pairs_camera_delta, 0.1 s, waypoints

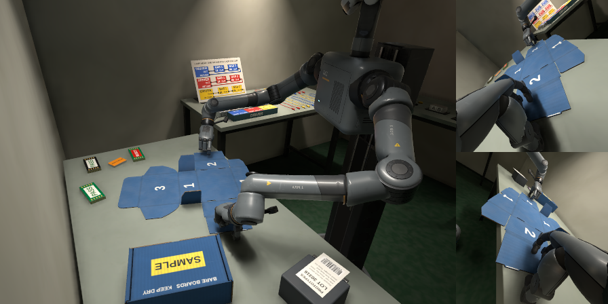R -99 6 1370, -5 94 33, -10 33 -94, 27, tips 17 17 107, 27 77 109, 6 44 75, -13 40 67. L 3 250 908, -10 82 56, 48 53 -70, 27, tips 17 -16 107, 27 -76 109, 6 -44 75, -13 -40 67. Base. Camera 644, 3 -89 -46

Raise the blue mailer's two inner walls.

R: position x=-1 y=+4 z=+0 rotation rx=-0.1 ry=+0.1 rz=-0.2 grip=+1 thumb thumb_x=+0 thumb_y=+0 thumb_z=+0 index index_x=+0 index_y=+0 index_z=+0 middle middle_x=+0 middle_y=+0 middle_z=+0 ring ring_x=+0 ring_y=+0 ring_z=-1 | L: position x=+0 y=+3 z=+2 rotation rx=+0.3 ry=+0.0 rz=-0.1 grip=+1 thumb thumb_x=+1 thumb_y=+1 thumb_z=+0 index index_x=+0 index_y=+0 index_z=+0 middle middle_x=+0 middle_y=+0 middle_z=-1 ring ring_x=+0 ring_y=+0 ring_z=+0 | base forward=+0 left=+0 turn_left=+0.0
